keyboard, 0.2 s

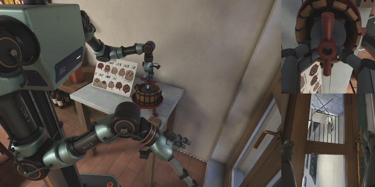R 151 405 268, 78 62 -9, 6 8 100, 126, tips 0 -75 146, 12 74 147, -12 74 147. L 61 493 960, 2 100 2, -49 2 -87, 25, tips 0 22 145, 12 -21 147, -12 -20 146. Base. Camera 730, 1 53 85, 100 -2 0

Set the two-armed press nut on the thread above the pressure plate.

L> d1 f4 x15 middle 0 1 -1
